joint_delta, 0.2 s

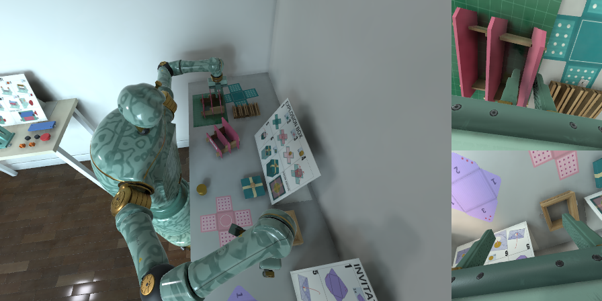R joints 133 51 -94 78 -133 144 151, 554 -364 1080, 0 0 -100, 0 100 0, 110. L joints 121 108 -102 114 126 -117 -35, 337 544 868, 0 0 -100, 99 17 0, 22. Torso joints 200. Base. Camera 493 -461 1727, -9 56 -82, 100 5 -7

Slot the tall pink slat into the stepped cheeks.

L482494561498557441535503 B500500500
